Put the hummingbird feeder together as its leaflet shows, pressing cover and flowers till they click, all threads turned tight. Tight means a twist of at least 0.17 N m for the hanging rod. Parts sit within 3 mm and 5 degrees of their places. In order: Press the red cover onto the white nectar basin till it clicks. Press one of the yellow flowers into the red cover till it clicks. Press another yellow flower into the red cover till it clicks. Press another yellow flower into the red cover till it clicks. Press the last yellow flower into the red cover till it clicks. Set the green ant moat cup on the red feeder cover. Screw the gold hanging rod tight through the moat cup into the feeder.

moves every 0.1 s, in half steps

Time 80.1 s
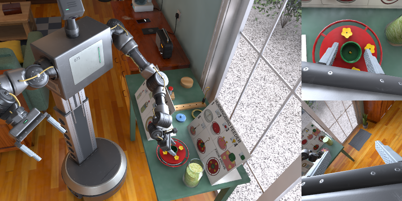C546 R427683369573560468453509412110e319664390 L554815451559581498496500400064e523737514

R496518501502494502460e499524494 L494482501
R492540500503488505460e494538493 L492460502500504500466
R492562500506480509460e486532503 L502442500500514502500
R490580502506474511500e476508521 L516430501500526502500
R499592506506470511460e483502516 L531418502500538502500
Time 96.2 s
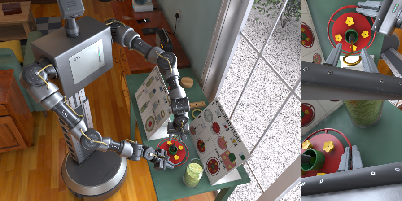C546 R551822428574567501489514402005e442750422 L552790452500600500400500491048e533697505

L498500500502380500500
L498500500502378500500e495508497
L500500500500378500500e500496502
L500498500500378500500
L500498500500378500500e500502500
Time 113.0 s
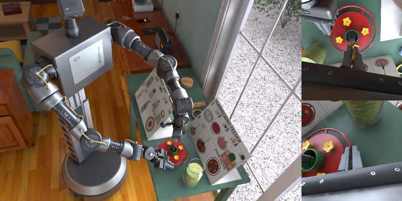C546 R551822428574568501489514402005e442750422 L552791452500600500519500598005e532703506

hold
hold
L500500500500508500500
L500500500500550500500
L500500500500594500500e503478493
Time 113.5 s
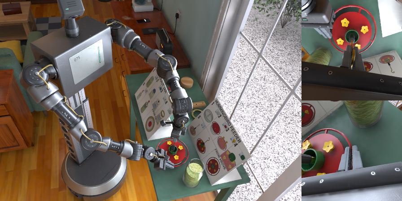C546 R551822428574568501489514402005e442750422 L552791452500600500542500591005e532702505

L500500500500616500500
L500500500500622500500
L500500500500622500500
L500500500500622500500
L500500502500622500500e498468492
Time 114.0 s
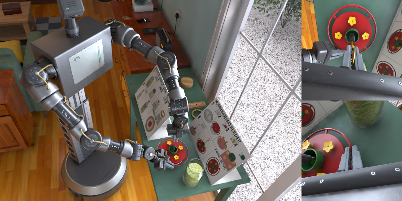C546 R551822428574568501489514402005e442750422 L552791452500600500600500504005e533696505

L500500502500622500500
L500500502500622500500e499480494
L500500500502622498500e497498497
L500500500500622500500e501504496
L502500502500622500500e500500500
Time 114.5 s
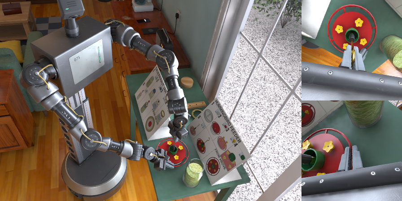C546 R551822428574568501489514402005e442750422 L552791452499600500548500412005e532692504

L500500502500622498500e502500502
L500500500500622498500e502502500
L502500500500622500500e498500498
L502500500500624500500e498500498
L500500500500622500500e498498500
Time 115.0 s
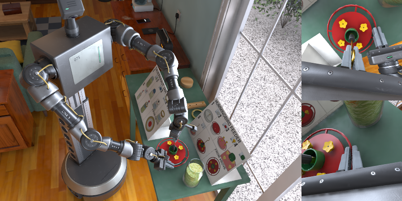C546 R551822428574568501489514402005e442750422 L552791452500600500443500418005e532692503

L500500500500622500500e498500502
L500500500500624500500e500502500
L500500500500622500500e498500502
L500500500500620500500e500498498
L500500500500624500500e500500500
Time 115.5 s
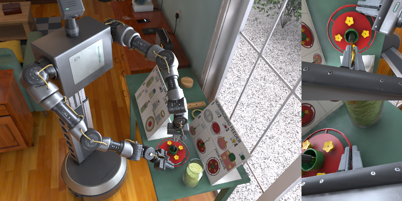C546 R551822428574567501489514402005e442750422 L552791452500600500401500514005e532692503

L500500500500624500500e500498500
L500500500500622500500e500500502
L500500498500622500500
L500500500500614500500
L500500500500574500500
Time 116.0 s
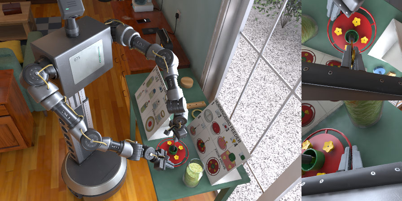C546 R551822428574567501489514402005e442750422 L552791452500600500463500593005e532690503

L498500500500528500500
hold
hold
L500500500500500500540
L500500500500500500540
L500500500500500500540
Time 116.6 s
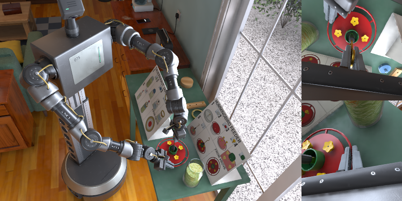C546 R551822428574567501489514402005e442750422 L552791452500600500468500595014e531689502

L500500500500500500534
hold
hold
L500500500500492500500
L500500500500452500500
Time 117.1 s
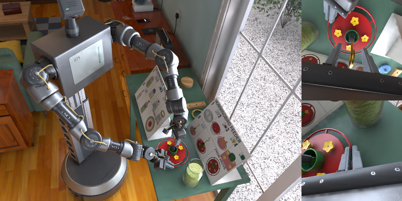C546 R551822428574568501489514402005e442750422 L552791452500600500466500594048e531689502

L500500500500408500500
L500500500500384500500
L500500500500380500500
L500500500500380500500
L498500500500380500500
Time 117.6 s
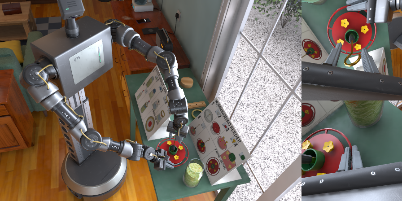C546 R551822428574568501489514402005e442750422 L552791452500600500403500526048e532695504

L500500500500380500500
L500500500500380500500
L500500500500380500500
L500500500500380500500e500508502
L500500500500380500500e500496502
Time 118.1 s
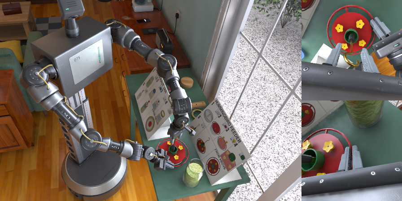C546 R551822428574568501489514402005e442750422 L552791452500600500433500426048e532701505

L500500500500388500460e502492498
L498500500500426500460
L498500500500472500460
hold
hold
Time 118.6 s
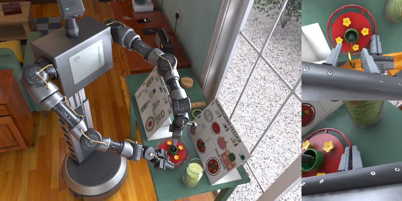C546 R551822428574568501489514402005e442750422 L552791452500600500480500402048e533700505

hold
L500500500500500500467
hold
hold
hold
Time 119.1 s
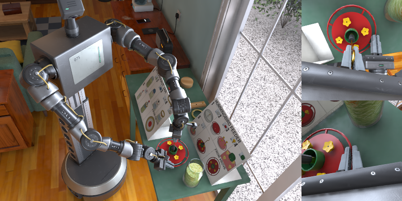C546 R551822428574567501489514402005e442750422 L552791452500600500480500402005e533700505

L500500500500506500500
L500500500500536500500
L500500500500570500500
L500500500500586500500
L500500500500588500500
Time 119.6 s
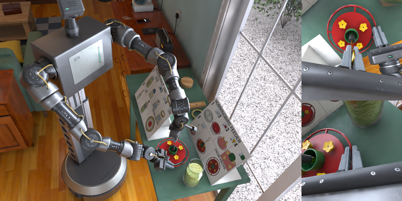C546 R551822428574567501489514402005e442750422 L552791452500600500443500418005e532698505

L500500500500582500500
L500500500500572500500
L500500500500566500500
L500500500500566500500
L500500500500566500500
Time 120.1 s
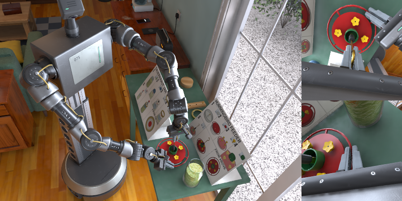C546 R551822428574567501488514402005e442750422 L552791452500600500404500471005e532694504

L500500500500562500500
L500500500500540500500
L500500500500516500500
hold
hold
R500500500500498500510 L500500500500502500535
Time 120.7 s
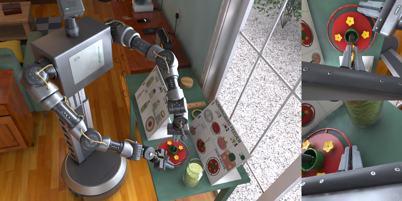C546 R551822428574567501488514402005e441750422 L552791452500600500400500499005e532692503

R500500500500498500506
hold
hold
hold
hold
